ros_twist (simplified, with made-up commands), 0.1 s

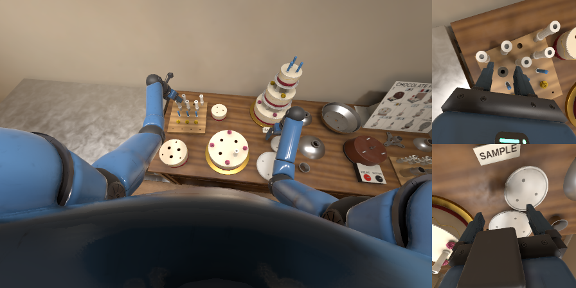R 515 -300 110, 0 0 -100, 0 -100 0, 94. L 721 325 139, 39 -21 -90, -47 -88 0, 44. Base. Camera 91 7 854, 42 5 -90, 11 -99 0

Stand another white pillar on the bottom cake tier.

right_twist: {linear: {x: 0.000, y: 0.000, z: 0.000}, angular: {x: 0.00, y: 0.00, z: 0.00}}
right_gripper: {position: 0.094}
left_twist: {linear: {x: 0.000, y: -0.001, z: -0.087}, angular: {x: 0.00, y: 0.00, z: 0.00}}
left_gripper: {position: 0.044}
cmd_vel: {linear: {x: 0.000, y: 0.000}, angular: {z: 0.00}}
